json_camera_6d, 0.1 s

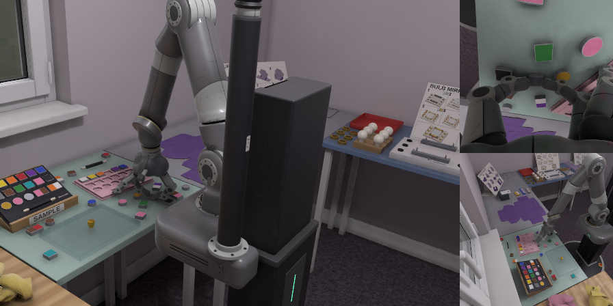R -259 143 1536, -6 84 54, -97 -19 18, 19, tips 0 -23 158, 30 119 162, 0 19 161, -30 117 164. Base. Camera 756, 7 -92 -39
{"arm": {"position": [-0.259, 0.143, 1.536], "rotation": [-0.253, 0.514, -0.820, -0.965, -0.187, 0.181], "gripper": 0.019, "thumb": [0.000, -0.023, 0.158], "index": [0.030, 0.119, 0.162], "middle": [0.000, 0.019, 0.161], "ring": [-0.030, 0.117, 0.164]}, "base": [0.000, 0.000, 0.000]}

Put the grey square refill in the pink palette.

{"arm": {"position": [-0.259, 0.141, 1.535], "rotation": [-0.253, 0.514, -0.820, -0.965, -0.188, 0.181], "gripper": 0.015, "thumb": [0.000, -0.022, 0.157], "index": [0.030, 0.119, 0.162], "middle": [0.000, 0.017, 0.160], "ring": [-0.030, 0.121, 0.160]}, "base": [0.000, 0.000, 0.000]}
